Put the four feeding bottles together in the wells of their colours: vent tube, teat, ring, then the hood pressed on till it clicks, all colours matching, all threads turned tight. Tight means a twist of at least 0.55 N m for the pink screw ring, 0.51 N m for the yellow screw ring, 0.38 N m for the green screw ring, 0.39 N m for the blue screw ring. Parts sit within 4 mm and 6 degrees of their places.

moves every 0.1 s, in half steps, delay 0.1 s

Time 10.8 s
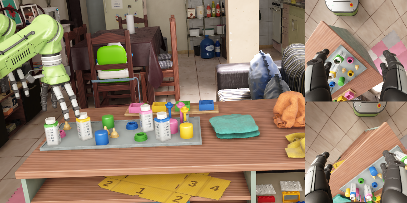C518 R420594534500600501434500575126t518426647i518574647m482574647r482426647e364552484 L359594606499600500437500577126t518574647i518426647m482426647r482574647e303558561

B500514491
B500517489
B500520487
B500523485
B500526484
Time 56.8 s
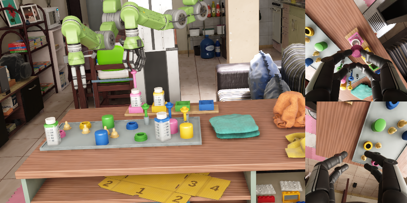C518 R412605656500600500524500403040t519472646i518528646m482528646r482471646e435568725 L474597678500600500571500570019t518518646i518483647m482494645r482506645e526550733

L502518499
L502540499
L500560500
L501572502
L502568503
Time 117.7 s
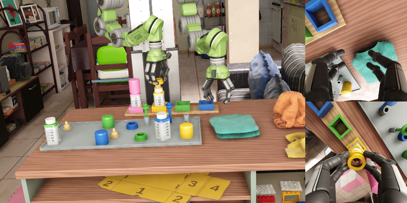C518 R498615678499600500431500428032t519477646i518525646m482526646r482476646e456568740 L561627634500600500585500447057t518537647i518464647m482464647r482536647e550576710

R499532503i501479493m501479493r501519494
R498522504500504500500i501480493m501479493r501519493
R496522505502522499500t499515495i501481494m501481494r501520493
R498520504502548499500
R496518505504576499500
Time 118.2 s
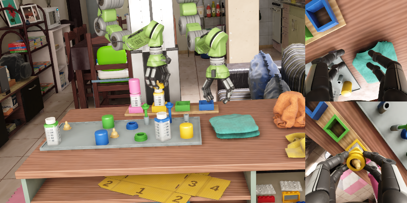C518 R499619678500600498423499436031t519476647i518523645m482524645r482475646e456572741 L561627634500600500585500447057t518537647i518464647m482464647r482536647e550575710

R496518505504598499500
R496520505503608498500
R496520505503612498500 L498498501
R495518506503612498500
R495520506503610498500
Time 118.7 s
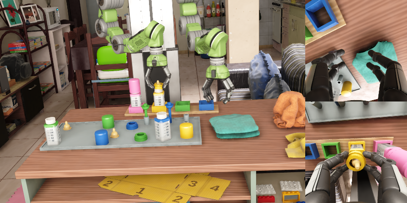C518 R499619677499600499403500524031t518475647i518523644m482524644r482474646e457577739 L561627634500600500585500447057t518537647i518464647m482464647r482536647e550576710

R495520503503610498500
R495520503502610499500
R496520505502610499500e498516504
R495520506502610499500e495508506
R495520506500612500500e495510506
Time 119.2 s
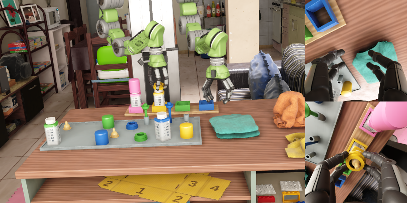C518 R499619677500600500469500595031t518475647i518523644m482524644r482474646e458580738 L560627634500600500585500447057t518537647i518464647m482464647r482536647e550575710

R495520506500612500500e497514507
R495520506500610500500e496514508
R496520505500610500500e496512508
R496520505498610501500e496514508
R496520505499610503500e497514507
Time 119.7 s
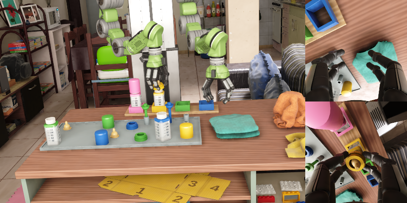C518 R498619677501600500565499576031t518475647i518522644m482524644r482474646e457580738 L560627634500600500585500447057t518537647i518464647m482464647r482536647e550575710

R496520505501610502500e497510507
R496520505501610502500e497510507
R497522507502612503500e497512507
R497522507501612504500e499510506
R497522507502610503500e499508506
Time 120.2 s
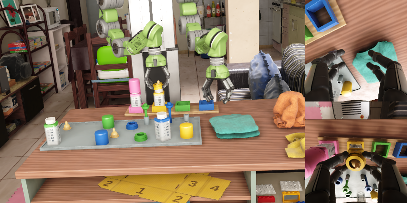C518 R498619678502600499599498483031t518475647i518522644m482524644r482474646e457581739 L560627634500600500585500447057t518537647i518464647m482464647r482536647e550575710

R496522505502610503500e499508503
R496522505502610503500e499508503
R496522505504610502500e499508503
R496522505504608502500e498510501
R496522505504600502500
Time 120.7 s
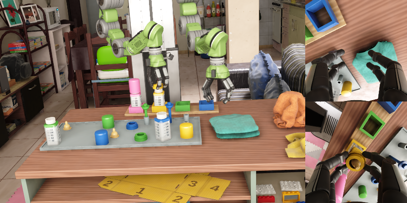C518 R499619678502600498538497408031t518475647i518522644m482524644r482474646e457581739 L561627634500600500585500447057t518537647i518464647m482464647r482536647e550575710

R497522507504580502500
R497522507506556501500
R496522505507530503500
hold
hold
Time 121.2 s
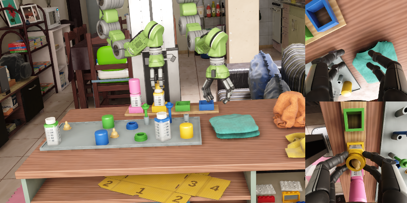C518 R498620678500600498486498401032t518475647i518523644m482524644r482474646e457583738 L561627634500600500585500447057t518537647i518464647m482464647r482536647e550576710

R496514505503502501500
hold
hold
R498500501500500500500
hold
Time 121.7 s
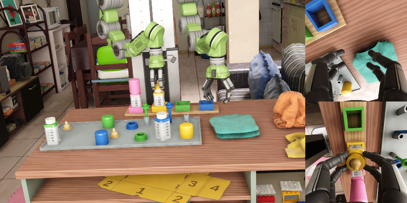C518 R499620678500600498485498401032t518475647i518523644m482524644r482474646e457584739 L561627634500600500585500447057t518537647i518464647m482464647r482536647e550576710

hold
hold
hold
R499498503500500500500
hold
R498500501t500516495i500480494m500479494r500520494
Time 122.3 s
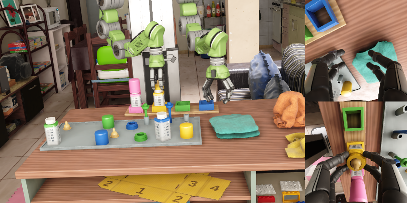C518 R499620678499600497485497401032t518476647i518524645m482525645r482475646e457583739 L561627634500600500585500447057t518537647i518464647m482464647r482536647e550576710

hold
R498502501t500512497i500484496m500484496r500515496
R498510504502500499500t500504499i500495499m500495499r500505499
R496518508504498499500t499500500i500501500m500501500r500499500
R496518508504498499500t499499500i500502500m500502500
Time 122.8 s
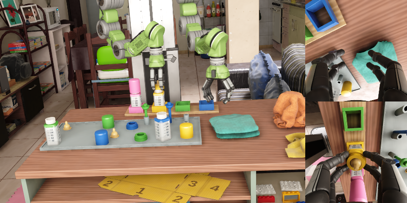C518 R499620677500600497485497401033t519475647i518524646m482525645r482474646e457584739 L561627634500600500585500447057t518537647i518464647m482464647r482536647e550576710

R496516505504496499500t500499500i500502500m500502501r500499500
R497508502502478499500t500498499i500502500m500502500r500498500
R497502502500452500500t500493499i500505500m500505500r500494500
R498500504500424500500t500491499i500508501m500510501r500493500
R499498503500404500500t500494500i500508501m500506501r500495500
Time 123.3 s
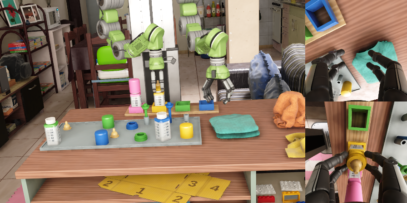C518 R498622678500600499503499400040t519472647i518528646m482529645r482471646e457584739 L561627634500600500585500447057t518537647i518464647m482464647r482536647e550576710

R498498501500396500500i500504501m500502501
R498498501500394500500i500501500
R498498501500394500500i500499500
R498498501500394500500
R498498501500394500500
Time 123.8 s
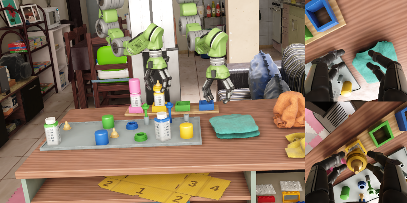C518 R498622678500600500583500445053t518466647i518535646m482534647r482467646e456580740 L561627634500600500585500447057t518537647i518464647m482464647r482536647e550576710

R499498503500394500500
R499498503500392500500
R499498503500392500500
R498498501500394500500
R500496500500394500500
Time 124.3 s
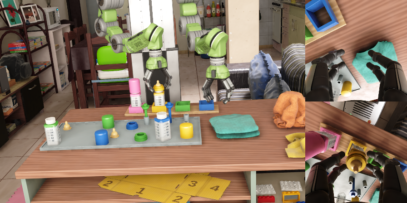C518 R498622678500600501591500541052t518466647i518534647m482534647r482467646e456575741 L561627634500600500585500447057t518537647i518464647m482464647r482536647e550576710

R498498501498394501500
R499498503499394498500e498492501
R499498503499394498500e500500500
R498498501500394500500e501504497
R498498501500394500500
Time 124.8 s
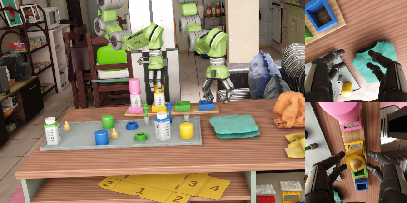C518 R498621678500600500515500599052t518466647i518534647m482534647r482467646e455572741 L561627634500600500585500447057t518537647i518464647m482464647r482536647e550576710

R498498501500394500500e502502499 Le501498497
R498498501500394500500
R499498503500394500500
R499496503500392500500
R498498501499392498500
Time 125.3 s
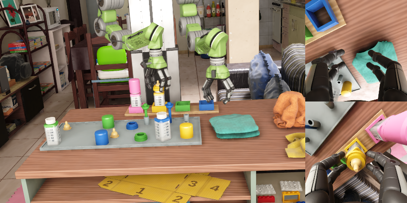C518 R498621678500600501425499566052t518466647i518534647m482534647r482467646e456571741 L561627634500600500585500447057t518537647i518464647m482464647r482536647e550576710

R498498501499394498500
R497498502500394500500
R498498501500394500500
R498498501499398498500
R499498503499418498500
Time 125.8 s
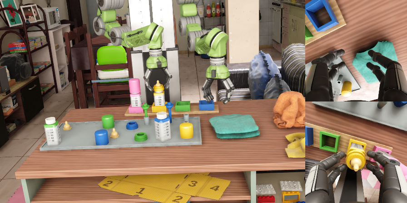C518 R498621678500600500404500473052t518466647i518534647m482534647r482467646e455566741 L561627634500600500585500447057t518537647i518464647m482464647r482536647e550576710

R499498503500442500500
R499498503500454500500
R499498503500458500500
R498500501500474500500
R498500501
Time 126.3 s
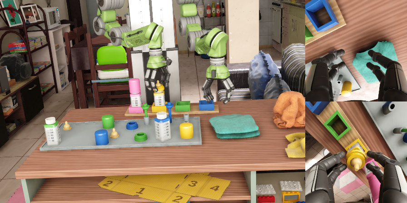C518 R498620678500600500435500424052t518466647i518534647m482534647r482467646e455566741 L561627634500600500585500447057t518537647i518464647m482464647r482536647e550576710

hold
hold
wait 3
Rt500506500i500494500m500494500r500505500e502510499 Le501498497
R501500502t500511500i500489500m500489500r500511500
Rt500512500i500488500m500488500r500512500
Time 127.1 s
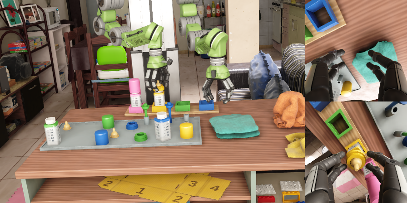C518 R498621678500600500437500422050t518467647i518533647m482533647r482467646e455567741 L561627634500600500585500447057t518537647i518464647m482464647r482536647e550575710

Rt500502499i500497499m500497499r500503499
Rt500505498i500492498m500490497r500508498
R498500501500504500500t500510496i500484495m500483494r500515495
R498498501500524500500t500514496i500481494m500480494r500519494
R499498503500548500500i500483494
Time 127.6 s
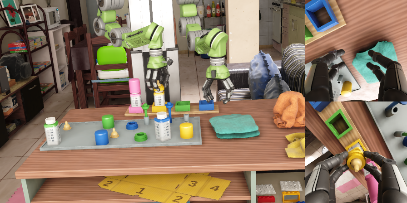C518 R499621678500600500437500423034t519475646i518525646m482526646r482475646e455568741 L561627634500600500585500447057t518537647i518464647m482464647r482536647e550575710

R499498503500574500500
R499500503500596500500r500518494
R499500503500606500500
R499498503500608500500
R499500503500608500500
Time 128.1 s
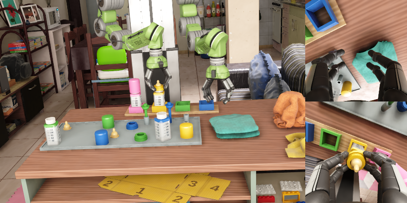C518 R498621678500600500401500484033t519475646i518524646m482525646r482475646e456572740 L561627634500600500585500447057t518537647i518464647m482464647r482536647e550575710

R499500503500608500500
R499500503500608500500
R498500501500608500500
R498500501500608500500
R499500503500608500500
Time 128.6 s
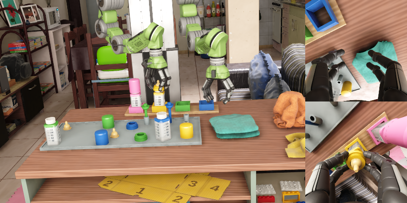C518 R498621678500600500434500575033t519475646i518524646m482525646r482475646e456577740 L561627634500600500585500447057t518537647i518464647m482464647r482536647e550575710

R499500503500608500500
R499500503500606500500e502506496
R499500503500606500500e501498497
R499500503502608499500
R499500503502608499500e504506495
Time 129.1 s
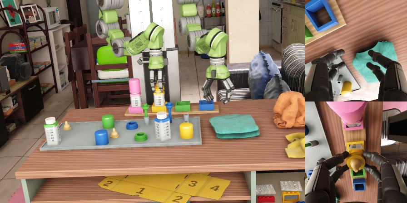C518 R498621678500600500528500596033t519475646i518524646m482525646r482475646e457581739 L560627634500600500585500447057t518537647i518464647m482464647r482536647e550575710

R499500503500608500500e502498496
R499500503500608500500e502498499
R499500503501608497500e501500497
R499500503501608497500e501502497
R499500503500608500500e502500499
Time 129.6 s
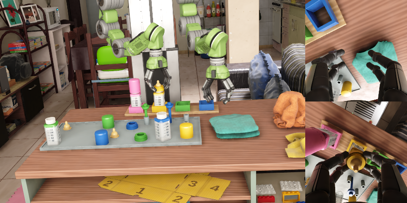C518 R498621678500600500596500527033t519475646i518524646m482525646r482475646e457581739 L561627634500600500585500447057t518537647i518464647m482464647r482536647e550575710

R499500503500608500500e502502499
R499500503499608498500e499502498
R499500503499608498500e499502498
R499500503499608498500e501500497
R498500501501608497500
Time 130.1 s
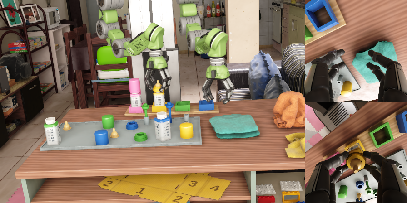C518 R498622678500600500574500433033t519475646i518524646m482525646r482475646e457582739 L561627634500600500585500447057t518537647i518464647m482464647r482536647e550575710

R498500501502604499500
R498500501500582500500
R501500502500560500500
R499498503500548500500e503504498
R499500503500542500500
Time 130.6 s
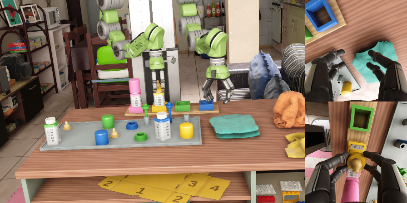C518 R498622678500600500500500400033t519475646i518524646m482525646r482475646e458584738 L561627634500600500585500447057t518537647i518464647m482464647r482536647e550575710

R499500503499526498500
R499498503499510498500
hold
hold
Rt500506498i500492498m500490497r500509497
R499500503500498500500t500499500i500499500m500499500r500501500
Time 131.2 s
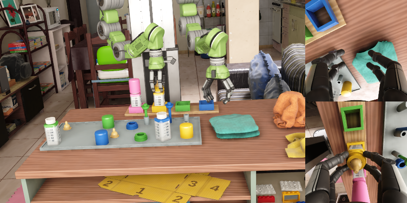C518 R498622678500600500480500402033t519475646i518524646m482525646r482475646e458585738 L561627634500600500585500447057t518537647i518464647m482464647r482536647e550575710

Ri500501500m500501500r500499500
R498500501500494500500t500498500i500501500m500501500r500499500
R498500501500476500500t500498500i500502500m500502500r500498500
R499500503500454500500t500497500i500502500m500502500r500498500
R499500503500426500500t500494500i500507500m500507500r500493500
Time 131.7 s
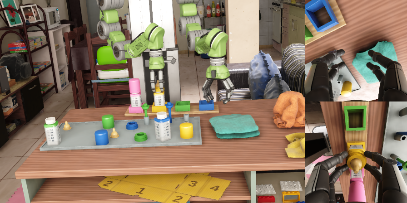C518 R498622678500600500493500400039t519472646i518527646m482528646r482473646e458585738 L561627634500600500585500447057t518537647i518464647m482464647r482536647e550575710

R498498501500404500500
R498498501500394500500
R498498501500392500500t500498500m500502500
R498498501500392500500
R499500503500394500500
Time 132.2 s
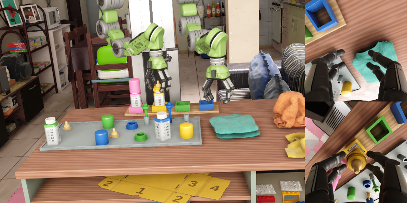C518 R499622678500600500575500434051t519467646i518534646m482534646r482466646e457581739 L561627634500600500585500447057t518537647i518464647m482464647r482536647e550575710

R499498503500394500500
R499498503500394500500
R498498501500394500500
R498500501500392500500
R498498501500392500500
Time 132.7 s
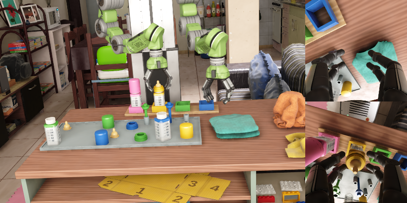C518 R498622678500600500596500527051t519466646i518534646m482534646r482466646e456577740 L561627634500600500585500447057t518537647i518464647m482464647r482536647e550575710

R499500503500394500500
R499500503500394500500
R498498501500392500500
R498498501500392500500e500496500
R498498501500394500500e501506497
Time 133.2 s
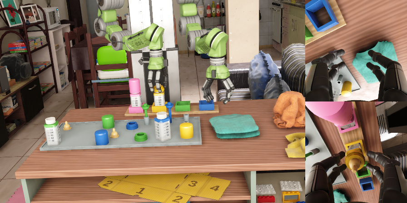C518 R499622678500600500528500596051t519466646i518534646m482534646r482466646e456572740 L561627634500600500585500447057t518537647i518464647m482464647r482536647e550575710

R499498503500394500500
R499498503500392500500
R498500504500392500500
R497500502500392500500
R498498501499392498500
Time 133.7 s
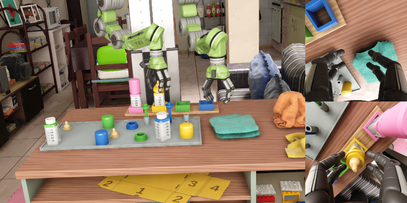C518 R499622678499600500434499575051t519466646i518534646m482534646r482466646e456570741 L561627634500600500585500447057t518537647i518464647m482464647r482536647e550575710

R498498501500394500500
R498500501500394500500
R499500503500392500500
R499498503500392500500
R499498503500398500500
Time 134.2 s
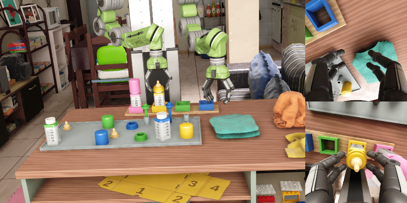C518 R499622678499600500401499484051t519466646i518534646m482534646r482466646e455567741 L561627634500600500585500447057t518537647i518464647m482464647r482536647e550576710

R498498501500418500500
R498500501500438500500
R498500501502450499500
R499498503502456499500
R499498503500474500500
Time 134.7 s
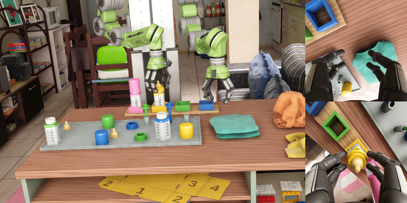C518 R498622678500600500432500427051t519466646i518534646m482534646r482466646e455567741 L561627634500600500585500447057t518537647i518464647m482464647r482536647e550576710

hold
hold
hold
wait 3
R497500499t500505501i500495501m500495501r500505501e501510497 Le501498497
R498500497t500510501i500489501m500489501r500511501e502512496
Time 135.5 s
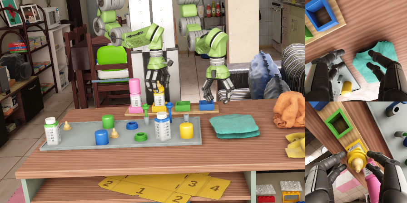C518 R499622678499600500438500422051t519466646i518534646m482534646r482466646e455567741 L561627634500600500585500447057t518537647i518464647m482464647r482536647e550576710

Rt500511500i500489500m500488500r500511500e502506496
Rt499503499i500496499m500496499r500504499
Rt499509497i500488496m500487496r500513496
R498498501500504500500t500517494i500477491m500476491r500524491
R498498501499524498500t500521492i500471488m500470488r500530488
R499498503499548498500i500472489r500528489
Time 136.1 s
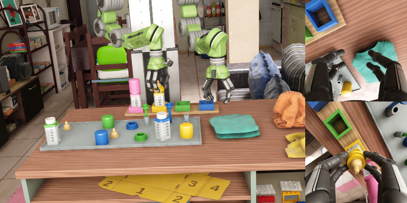C518 R498622677500600500437500423033t518475646i518525646m482526646r482475646e456568741 L561627634500600500585500447057t518537647i518464647m482464647r482536647e550576710

R499500503500574500500
R498500501500596500500
R498498501500606500500
R499498503500606500500
R499500503500606500500
